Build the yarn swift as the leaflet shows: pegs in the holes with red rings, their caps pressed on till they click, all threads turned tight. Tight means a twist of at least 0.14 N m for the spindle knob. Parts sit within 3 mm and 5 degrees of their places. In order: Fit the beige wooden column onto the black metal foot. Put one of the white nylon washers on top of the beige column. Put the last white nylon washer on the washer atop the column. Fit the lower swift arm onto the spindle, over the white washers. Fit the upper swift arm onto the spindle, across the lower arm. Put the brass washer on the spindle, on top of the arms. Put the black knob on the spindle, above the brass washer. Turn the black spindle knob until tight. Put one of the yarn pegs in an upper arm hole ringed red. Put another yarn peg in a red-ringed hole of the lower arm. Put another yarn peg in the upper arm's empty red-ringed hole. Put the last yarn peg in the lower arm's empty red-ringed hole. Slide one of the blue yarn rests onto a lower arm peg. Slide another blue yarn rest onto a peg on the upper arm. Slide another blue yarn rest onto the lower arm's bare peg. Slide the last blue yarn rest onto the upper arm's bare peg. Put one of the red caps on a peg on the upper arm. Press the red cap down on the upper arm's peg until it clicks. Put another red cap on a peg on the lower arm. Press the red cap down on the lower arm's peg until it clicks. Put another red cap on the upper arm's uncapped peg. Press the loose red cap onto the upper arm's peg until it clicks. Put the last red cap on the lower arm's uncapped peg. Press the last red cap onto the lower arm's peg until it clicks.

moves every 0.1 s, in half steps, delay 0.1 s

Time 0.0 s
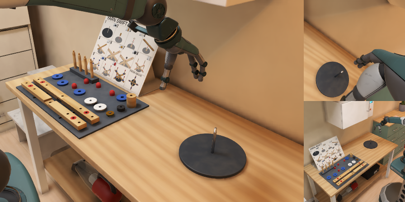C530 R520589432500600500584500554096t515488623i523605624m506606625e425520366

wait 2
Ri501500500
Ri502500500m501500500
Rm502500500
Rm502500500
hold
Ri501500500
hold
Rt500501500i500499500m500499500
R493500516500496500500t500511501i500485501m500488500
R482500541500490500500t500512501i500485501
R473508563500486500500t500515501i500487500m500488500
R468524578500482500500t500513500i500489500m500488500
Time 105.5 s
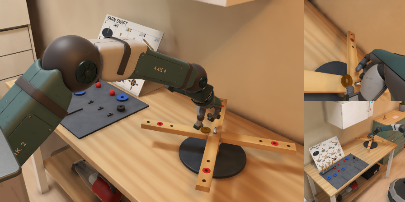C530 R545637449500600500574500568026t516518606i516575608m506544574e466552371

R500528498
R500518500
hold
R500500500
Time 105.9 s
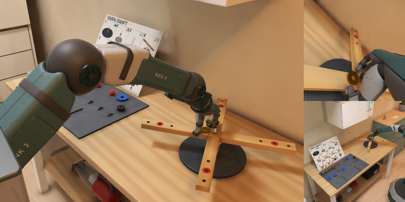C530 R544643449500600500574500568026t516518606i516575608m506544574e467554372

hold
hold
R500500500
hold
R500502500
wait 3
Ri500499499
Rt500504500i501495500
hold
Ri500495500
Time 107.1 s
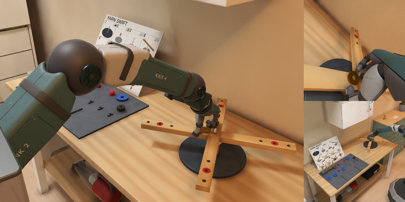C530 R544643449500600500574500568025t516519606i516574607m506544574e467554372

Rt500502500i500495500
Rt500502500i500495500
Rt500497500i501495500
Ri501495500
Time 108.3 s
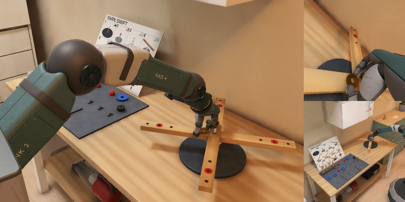C530 R544643449500600500574500568017t516520606i518561608m506544574e467554372

Rt500503499m500500497
Rm500500497
Rm500500497
hold
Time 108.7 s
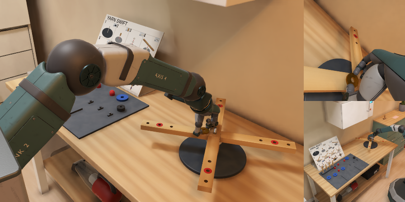C530 R544643449500600500574500568016t517522607i518562608m506544569e467554372

R500500500m500500497
R500496500
R500492500
R500490500m500501498
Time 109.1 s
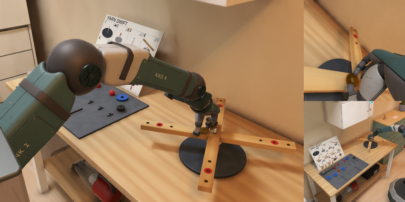C530 R544642449500600500574500568016t517522607i518562608m507544566e467554372

R500486500
R500484500
R500488500
R500494500
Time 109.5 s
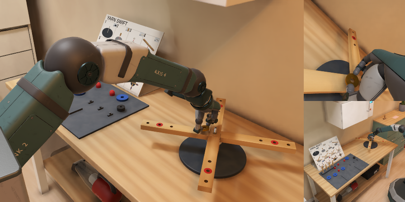C530 R544639449500600500574500568016t517522607i518562608m506545564e466553372

hold
hold
R500498500
R500488500502502502500
R500478500502506504500
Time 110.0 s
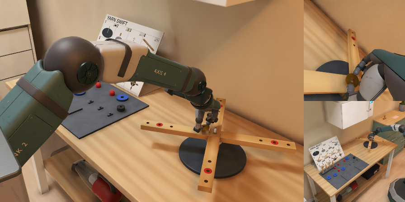C530 R544639449500600500574500568016t517522607i518562608m506545564e466553372

R502472498504512506500
R504470498508516508500
R508472496508518508500
R516478493508518508500
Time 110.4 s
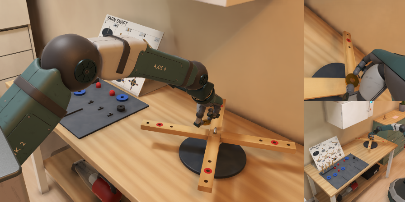C530 R545634449496600504579501562016t517522607i518562608m506545564e465551370

R524486491508520508500
R527494489508520508500
R527498487508520508500
R525500489508518506500
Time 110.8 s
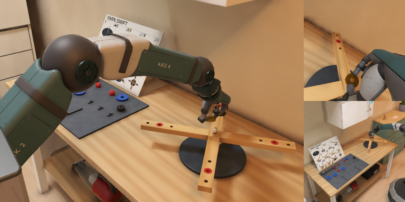C530 R549630448491599511587502550016t517522607i518562608m506545564e467551369

R516500493506512504500
hold
hold
hold
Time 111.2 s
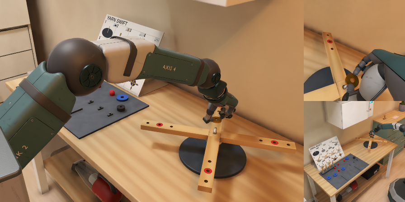C530 R552630447489598516591503542016t517522607i518562608m506545564e468552369

R502518498500504502500
R502534498502508504500
R502532498502506504500
R500518498
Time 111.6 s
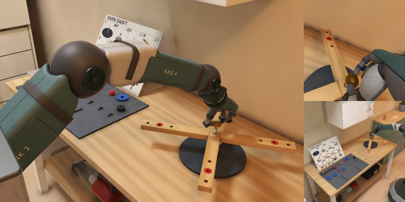C530 R553635446488598518592505539016t517522607i518562608m506545564e469554369

R498508500
hold
R500500500
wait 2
R500502500
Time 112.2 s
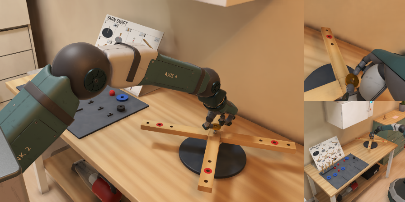C530 R553636446487598518592505538016t517522607i518562608m506545564e469555369

R498504500
R498506500
R500508500
R500512500
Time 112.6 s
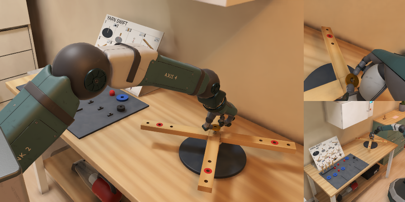C530 R552637446487598518592505538016t517522607i518562608m506545564e470555370

R500512500
R500512500
R500510500
R500508500t498502498i500495498
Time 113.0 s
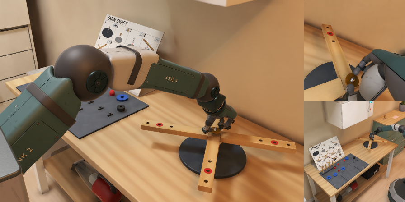C530 R552640446487598518592505538016t517522607i518562608m506545564e470556370

R500506500
hold
hold
hold
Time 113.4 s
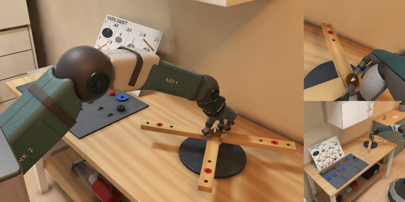C530 R552641446487598518592505538016t516522607i518562608m506545564e470556370

R500502498
R500504498
hold
hold
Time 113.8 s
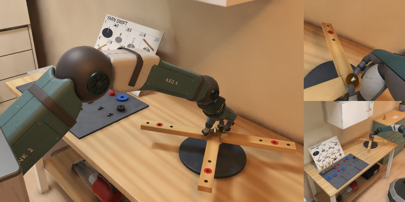C530 R552642446488598518592505538016t516522607i518562608m506545564e470557370

hold
Rt500501499i501497499
Rt499500500i500499500
Rt500498500i500502500
Rt499495500i499505499
Rt499491504i498517499m500499502
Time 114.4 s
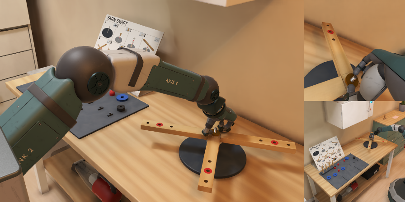C530 R552642446487598518592505538017t516521607i518562609m506545564e471557370

Rt499494502i498514499m500499505
Rt501499499m500500506
Ri500502500m500500506
Rm500500505
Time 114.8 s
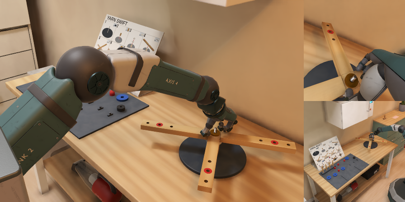C530 R552642446487598518592505538031t515514608i516577608m506544568e471557370

hold
R500488500m500500502
R500466500
R492446500500498500500
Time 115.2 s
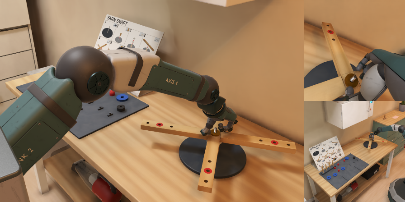C530 R552641446487598518592505538029t516516607i516578608m506544573e470556370

R478436501
R454448502498494500500
R424472504496486498500
R404494505496480496500
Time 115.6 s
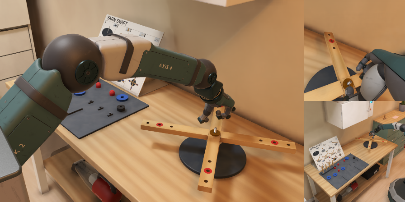C530 R549630446487598518592505539029t516516607i516578608m506544574e465549368

R396504505494478496500
R396508505494476496500
R396508507494476494500
R396508507494474494500
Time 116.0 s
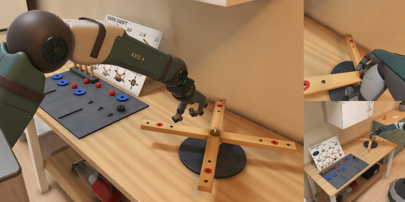C530 R526629447488599512584503554029t516516607i516578608m506544574e454539365

R396508507494474494500
R394508508496474494500
R394508508496474494500
R394508508496472494500
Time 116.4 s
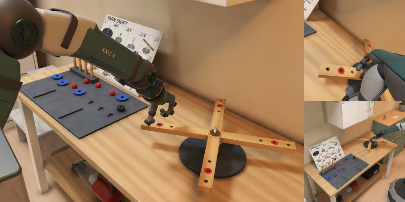C530 R507631447491599507573502568029t516516607i516578608m506544574e444533362

R394508508496472494500
R394508508496472494500
R394508508496472494500
R392508508498470494500
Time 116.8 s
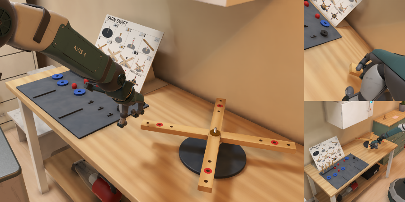C530 R482633448496600502555500583029t516516607i516578608m506544574e436529359

R392508508498470494500
R394508506498472496500
R398508505500476498500
R408514507500482500500
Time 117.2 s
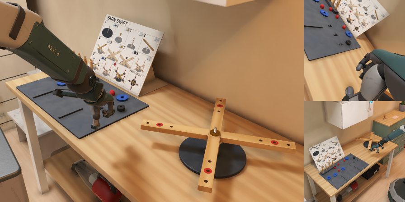C530 R461635449501600500536500593029t516516607i516578608m506544574e429527357

R424520506500486502500
R446518505500490502500
R474508501
hold
